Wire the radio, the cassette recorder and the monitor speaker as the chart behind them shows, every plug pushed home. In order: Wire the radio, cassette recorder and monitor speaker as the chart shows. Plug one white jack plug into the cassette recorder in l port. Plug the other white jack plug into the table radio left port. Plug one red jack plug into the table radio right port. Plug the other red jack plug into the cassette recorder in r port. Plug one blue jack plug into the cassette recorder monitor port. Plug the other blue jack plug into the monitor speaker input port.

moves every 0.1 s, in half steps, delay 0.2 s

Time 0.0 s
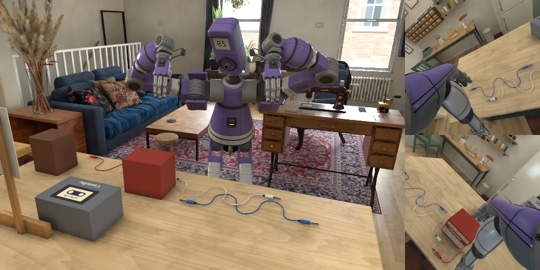C519 R461568578500600500492500400096t515488623i521606624m504606625r487607622e416565641 L566566557500600500508500600096t515512623i521394624m504394625r487393622e636547597

hold
Rm500498500
Ri498500500m500481499r500489501
Ri496500500m500456485r500458494
Ri495500500m502446462r502437467
Rm502461457r503451448
Ri498500500m502484470r502480459
Rr501497481
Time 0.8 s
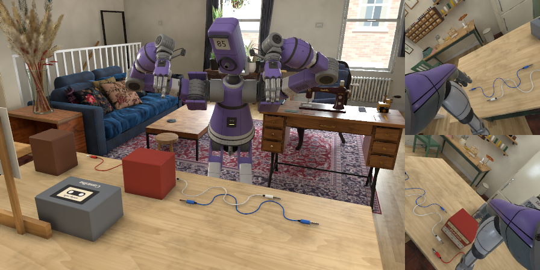C519 R461568578500600500492500400073t515488623i516604624m505547590r489542589e416565641 L566566557500600500508500600096t515512623i521394624m504394625r487393622e636547597

Rm500499494r500499493
Rm500500496r500500495
Rm500500497r500501496 L512506501
L528518503
L551530507
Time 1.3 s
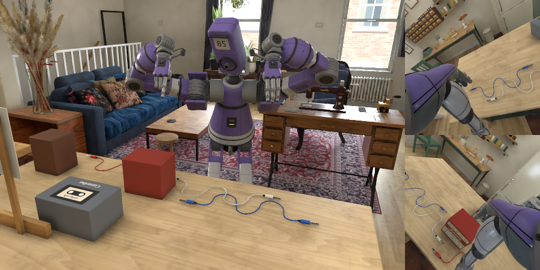C519 R461568578500600500492500400072t515488623i515606624m506544575r490540567e416565641 L567566557500600500508500600096t515512623i521394624m504394625r487393622e637548597

L569540510
L581548510
L589554510
L593556509
L591554511
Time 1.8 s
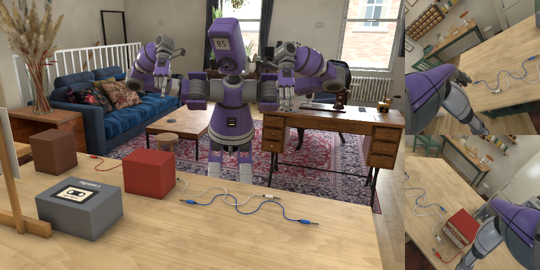C519 R461568578500600500492500400072t515488623i515606624m506544574r490540566e416565641 L586578559500600500508500600096t515512623i521394624m504394625r487393622e652560609

L591554511
L589552512
L583550510
L575544509
L561536508
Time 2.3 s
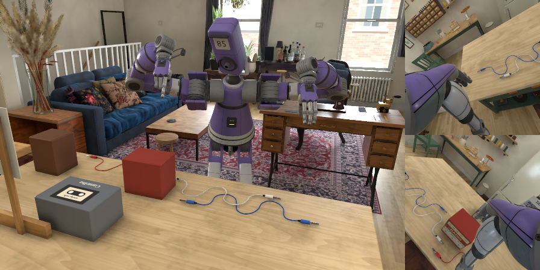C519 R461568578500600500492500400072t515488623i515606624m506544574r490540566e416565641 L608591562500600500508500600096t515512623i521394624m504394625r487393622e663573627

L543526506
L524516502
hold
hold
hold
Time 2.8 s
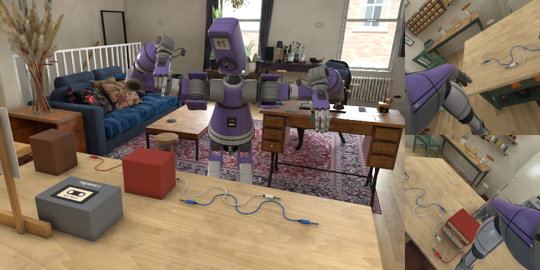C519 R461568579500600500492500400072t515488623i515606624m506544574r490540566e416565641 L620598564500600500508500600096t515512623i521394624m504394625r487393622e665579642

hold
B501500502
B509500512
B522501529
B534502547
L501504490 B542502557
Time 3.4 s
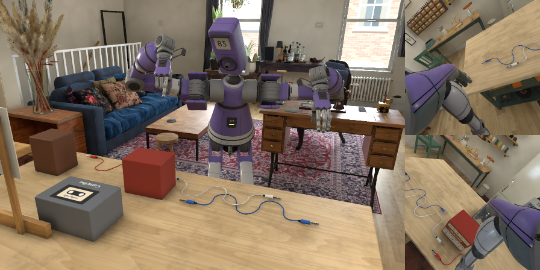C519 R463567576500600499495499400072t515488623i515606624m506544574r490540566e416565638 L622598564500600499505501600096t515512623i521394624m504394625r487393622e666579642

B543502557
B536502548
B525502535
B510501516
hold
